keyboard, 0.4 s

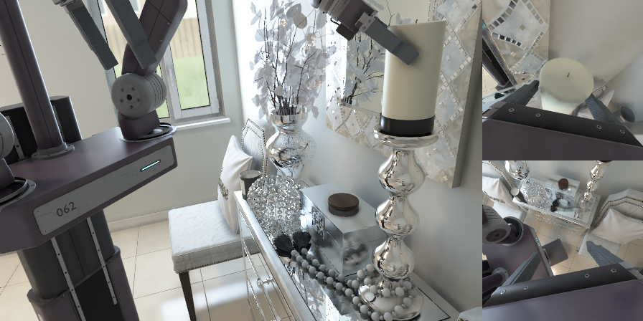R -185 18 523, 24 94 23, 73 -2 -68, 110. L 313 63 636, 70 64 -33, -42 0 -91, 110. Camera 672, -4 37 93, 100 10 0

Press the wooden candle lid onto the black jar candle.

R> a2 L> a55 r28 w46 k1 q2
